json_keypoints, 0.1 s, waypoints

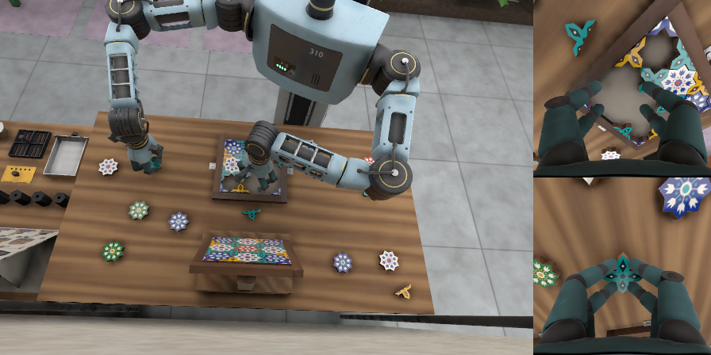R 481 -304 45, 0 0 -100, -98 -20 0, 12, tips 19 -13 130, 19 15 131, -19 15 131, -19 -14 131. L 373 8 63, 1 -1 -100, -30 -95 1, 52, tips 19 34 131, 19 -34 131, -19 -34 131, -19 34 131. Base. Camera 733 147 897, -41 -12 -91, -44 89 8
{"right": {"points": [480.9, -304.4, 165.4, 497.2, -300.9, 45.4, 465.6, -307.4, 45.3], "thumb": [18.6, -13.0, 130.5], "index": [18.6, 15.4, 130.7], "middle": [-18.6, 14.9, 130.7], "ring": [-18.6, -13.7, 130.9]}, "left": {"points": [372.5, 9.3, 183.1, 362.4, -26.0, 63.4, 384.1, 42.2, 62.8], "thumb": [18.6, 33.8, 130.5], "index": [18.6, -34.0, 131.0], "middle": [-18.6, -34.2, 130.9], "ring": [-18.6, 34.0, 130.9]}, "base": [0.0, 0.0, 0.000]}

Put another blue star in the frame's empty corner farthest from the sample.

{"right": {"points": [414.9, -214.4, 175.4, 424.3, -212.5, 55.3, 404.7, -216.6, 55.4], "thumb": [18.6, -3.4, 127.0], "index": [18.6, 1.2, 125.1], "middle": [-18.6, 0.6, 125.1], "ring": [-18.6, 0.9, 124.6]}, "left": {"points": [396.5, 142.5, 183.1, 386.3, 107.5, 63.2, 405.5, 176.9, 62.9], "thumb": [18.6, 33.1, 130.5], "index": [18.6, -34.1, 131.0], "middle": [-18.6, -34.1, 130.9], "ring": [-18.6, 34.1, 130.9]}, "base": [0.0, -0.1, 0.000]}
